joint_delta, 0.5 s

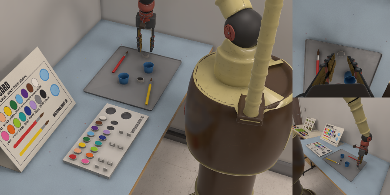R joints 48 50 33 63 1 35 37, 477 -498 68, 0 1 -100, -100 -7 0, 42. Torso joints 385. Base. Camera 64 1256 1284, 17 -74 -65, -97 -23 1

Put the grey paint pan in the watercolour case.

R504523497482493493501500 B500500500
